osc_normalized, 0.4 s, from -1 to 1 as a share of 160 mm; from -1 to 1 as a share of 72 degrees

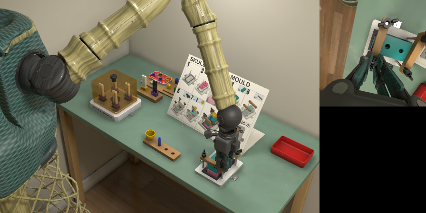R 349 -731 99, 1 0 -100, 98 -19 1, 13. Base. Camera -764 -1054 1230, 70 38 -60, 47 -88 0

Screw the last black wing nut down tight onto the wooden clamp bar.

[-0.002, 0.000, -0.007, 0.008, -0.005, -0.639, 1.00, 0.000, 0.000, 0.000]
